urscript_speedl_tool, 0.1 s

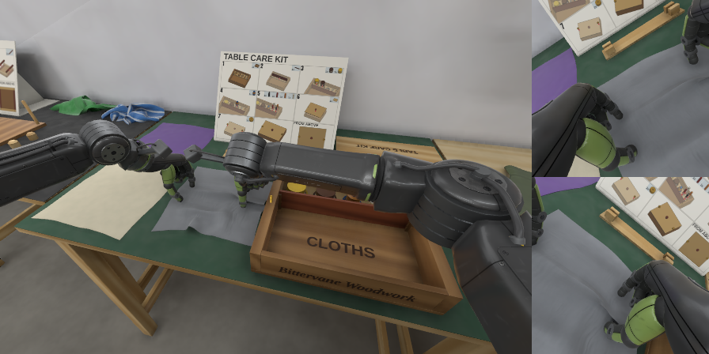R -51 400 425, -9 100 2, 13 -1 99, 25, tips 15 19 124, 15 75 125, 6 43 75, -10 40 66, -22 39 60. L -210 400 444, 19 98 -7, -29 -1 -96, 26, tips 15 -18 124, 15 -76 125, 6 -44 75, -10 -40 66, -22 -39 59. Base. Camera 416, 0 63 78, 100 0 0

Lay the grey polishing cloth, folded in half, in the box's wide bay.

speedl(in_tool([0.007, -0.002, 0.016, 0.00, 0.00, 0.00]), a=5) # right
rq_move(189) # right
set_thumb([0.000, 0.000, 0.000]) # right
set_index([0.000, 0.000, 0.000]) # right
set_middle([0.000, 0.000, 0.000]) # right
set_ring([0.000, 0.000, 0.000]) # right
set_little([0.000, 0.000, 0.000]) # right
speedl(in_tool([0.000, 0.000, 0.000, 0.00, 0.00, 0.00]), a=5) # left
rq_move(184) # left
set_thumb([0.000, 0.000, 0.000]) # left
set_index([0.000, 0.000, 0.000]) # left
set_middle([0.000, 0.000, 0.000]) # left
set_ring([0.000, 0.000, 0.000]) # left
set_little([0.000, 0.000, 0.000]) # left
set_base([0.000, 0.000, 0.00])
